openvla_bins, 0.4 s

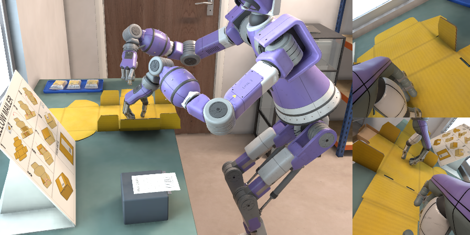R -191 -144 1693, -4 92 38, -7 37 -92, 29, tips 16 16 107, 16 77 107, 6 44 75, -10 40 66. L -146 -11 1486, 6 81 58, 99 -14 9, 20, tips 15 -29 125, 21 -64 125, 4 -64 125, -12 -65 122. Base. Camera 1480, 2 -90 -44

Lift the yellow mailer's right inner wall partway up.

136 142 161 128 128 128 77 128 128 128 128 128 128 128 128 128 128 128 128 128 128 128 128 128 128 72 128 128 128 128 128 128 128 128 128 128 128 128 128 128 128
